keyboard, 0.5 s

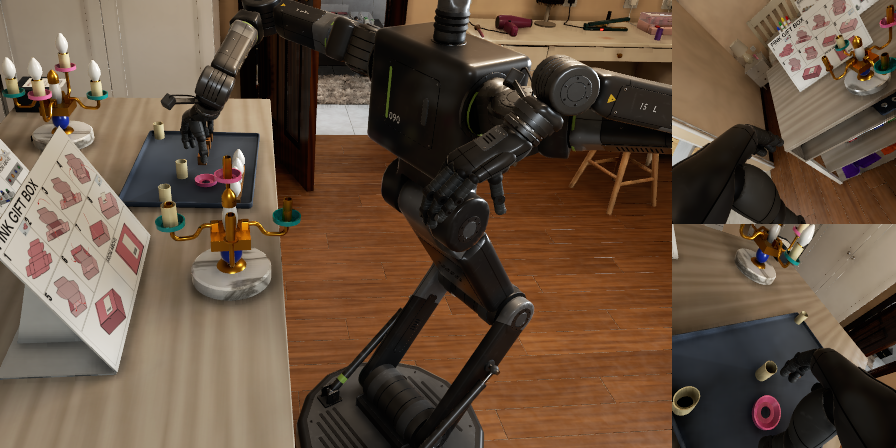R -304 683 1423, 0 100 0, -53 0 85, 76, tips 15 1 124, 23 92 125, 7 92 125, -10 40 66, -22 39 60. L 214 469 817, -1 100 0, 97 1 23, 96, tips 15 12 123, 21 -106 124, 4 -106 125, -13 -107 122, -28 -104 102. Base. Camera 1652, 3 52 85, 100 -5 0

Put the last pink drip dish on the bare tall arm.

R> d10 f33 w20 e2
